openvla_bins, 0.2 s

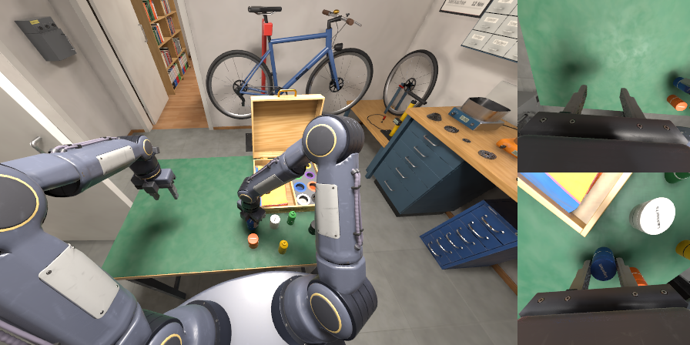R -30 207 737, -1 67 74, 75 50 -44, 43. L -337 85 627, -1 67 74, 100 -4 5, 58. Base. Head -12 48. Camera 1596, 0 -67 -74

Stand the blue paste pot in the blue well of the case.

129 128 128 128 128 128 92 128 128 128 128 128 128 134 128 128 128 128 128
